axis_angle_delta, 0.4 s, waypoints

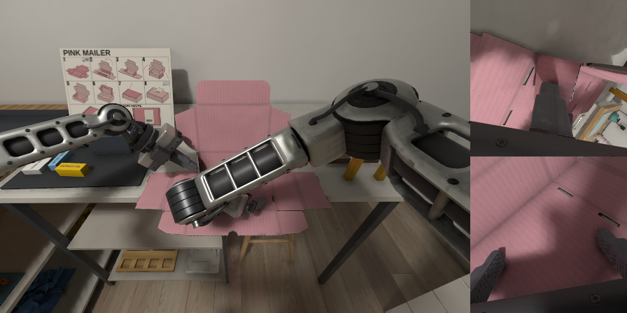R 445 -20 798, 64 -45 -63, -58 -82 0, 110. L 504 117 833, 11 -67 -74, 25 -70 67, 0. Base. Head 0 40. Camera 124 0 1181, 77 -1 -64, -1 -100 0

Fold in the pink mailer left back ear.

right position: -0.1 -0.1 -0.8; rotation: 0.01 0.97 0.24 2.1
left position: -1.4 -1.0 0.1; rotation: 0.44 -0.83 -0.34 10.9
base: 0.0 0.0 0.0
